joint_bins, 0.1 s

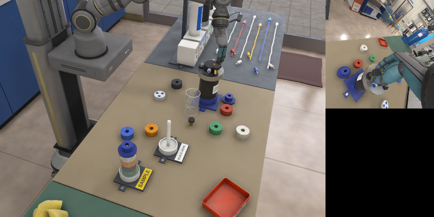R joints -17 55 -8 45 -31 80 91, 630 31 201, -1 0 -100, 29 -96 0, 20, tips 13 23 105, 18 56 106, 3 54 106. Torso joints 521. Base. Camera 777 -1001 830, -26 70 -66, 93 36 1

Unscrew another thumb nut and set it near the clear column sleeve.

131 110 132 159 123 97 110 10 128 131 126 128 126 127 129 126 127 128 128 128 128
